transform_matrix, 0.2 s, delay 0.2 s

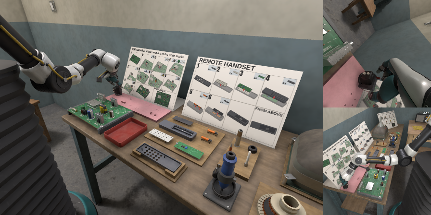R 616 -201 78, 48 -22 -85, 43 90 0, 37, tips 15 11 124, 15 82 125, 6 43 74, -10 40 66, -21 39 60. Base. Camera -293 -704 465, 85 21 -48, 24 -97 0
matrix: -0.768 0.427 0.478 0.616 0.364 0.904 -0.224 -0.201 -0.528 0.002 -0.849 0.078; gripper: 0.037; thumb: 0.015 0.011 0.124; index: 0.015 0.082 0.125; middle: 0.006 0.043 0.074; ring: -0.010 0.040 0.066; little: -0.021 0.039 0.060
base: 0.000 0.000 0.000

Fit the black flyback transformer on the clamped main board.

matrix: -0.767 0.428 0.479 0.619 0.363 0.904 -0.225 -0.204 -0.529 0.001 -0.848 0.067; thumb: 0.015 0.010 0.124; index: 0.015 0.083 0.125; middle: 0.007 0.044 0.073; little: -0.021 0.039 0.059
